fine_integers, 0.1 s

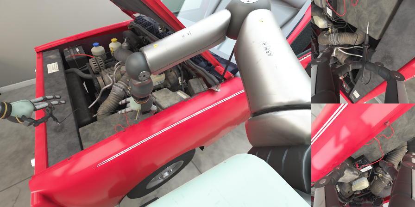R 512 -137 1154, 32 -5 -95, 47 87 12, 80, tips 0 -50 145, 23 99 132, 0 48 147, -23 103 129. L 660 244 1166, 31 -53 -79, -30 73 -61, 3, tips 0 12 128, 23 -78 145, 0 -8 130, -23 -78 145. Base. Head -25 48. Camera 128 -32 1645, 60 -28 -74, -42 -91 0
51232,-13742,115353,7124,27193,501,7965,0,-4963,14493,2303,9946,13196,0,4772,14686,-2303,10262,12878,65986,24441,116637,-5796,27285,-9150,295,0,1242,12808,2303,-7810,14509,0,-823,13010,-2303,-7823,14476,0,0,0,-4367,8362

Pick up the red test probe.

51987,-9131,114375,6633,27976,651,7957,0,-4923,14518,2303,10308,12841,0,4763,14694,-2303,10270,12870,66525,26175,117417,-8301,25298,-9421,0,0,451,12319,2303,-7832,14469,0,428,12233,-2303,-7832,14469,-8,-17,-4,-4373,8362
